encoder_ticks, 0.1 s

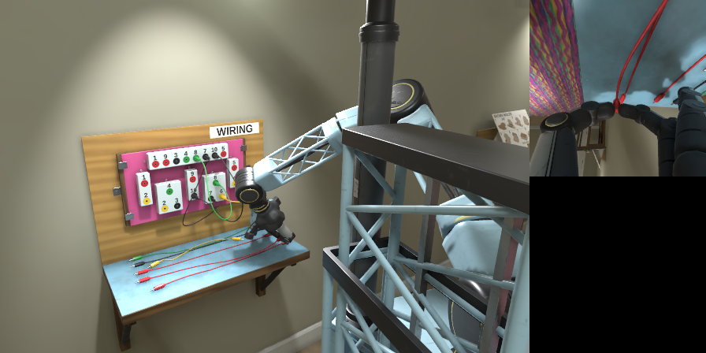R joints -71 56 57 99 -87 76 46, -43 742 786, 47 32 -83, -45 89 8, 4, tips 0 -16 159, 30 106 172, 0 11 161, -30 103 173. Torso joints 338. Base. Camera -418 -308 1342, 28 91 -29, 95 -30 -1
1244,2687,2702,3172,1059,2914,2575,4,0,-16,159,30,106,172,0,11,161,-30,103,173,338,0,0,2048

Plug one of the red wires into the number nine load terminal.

1244,2686,2702,3173,1059,2914,2575,0,0,-9,154,30,106,172,0,-1,154,-30,100,174,338,0,0,2048
